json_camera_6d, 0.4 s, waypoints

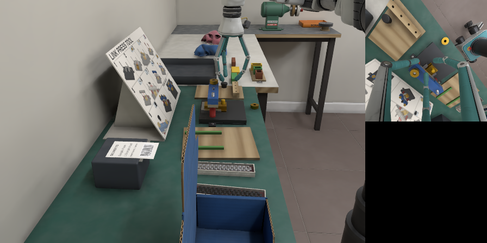R 160 -158 1162, 0 90 43, 20 42 -89, 44, tips 0 -28 199, 25 14 200, -24 14 199. Base. Camera 480, -2 -90 -43
{"arm": {"position": [0.160, -0.158, 1.162], "rotation": [0.981, -0.086, 0.176, 0.195, 0.418, -0.887], "gripper": 0.044, "thumb": [0.000, -0.028, 0.199], "index": [0.025, 0.014, 0.200], "middle": [-0.024, 0.014, 0.199]}, "base": [0.000, 0.000, 0.000]}

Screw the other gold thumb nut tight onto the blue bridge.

{"arm": {"position": [0.192, -0.148, 1.162], "rotation": [0.669, -0.326, 0.668, 0.743, 0.276, -0.610], "gripper": 0.043, "thumb": [0.000, -0.028, 0.199], "index": [0.025, 0.014, 0.200], "middle": [-0.024, 0.013, 0.199]}, "base": [0.000, 0.001, 0.000]}
